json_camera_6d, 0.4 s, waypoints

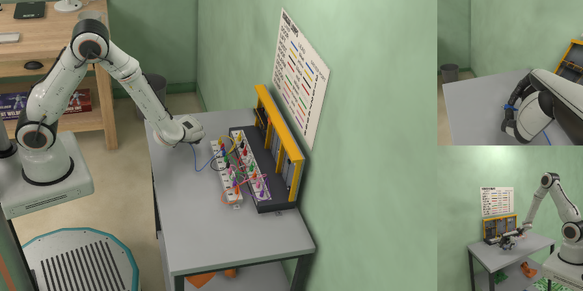R -152 -24 1862, -21 44 87, 66 -60 46, 0, tips 25 51 154, 27 79 156, 9 64 89, -15 61 79, -31 60 72. Base. Camera 2033, 4 -76 -65
{"arm": {"position": [-0.152, -0.024, 1.862], "rotation": [-0.723, -0.672, 0.160, 0.657, -0.597, 0.461], "gripper": 0.000, "thumb": [0.025, 0.051, 0.154], "index": [0.027, 0.079, 0.156], "middle": [0.009, 0.064, 0.089], "ring": [-0.015, 0.061, 0.079], "little": [-0.031, 0.060, 0.072]}, "base": [0.000, 0.000, 0.000]}

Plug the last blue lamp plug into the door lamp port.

{"arm": {"position": [-0.112, -0.036, 1.864], "rotation": [-0.760, -0.552, 0.342, 0.646, -0.699, 0.307], "gripper": 0.001, "thumb": [0.027, 0.065, 0.148], "index": [0.029, 0.065, 0.149], "middle": [0.009, 0.063, 0.090], "ring": [-0.014, 0.062, 0.079], "little": [-0.030, 0.059, 0.072]}, "base": [0.000, 0.001, 0.000]}
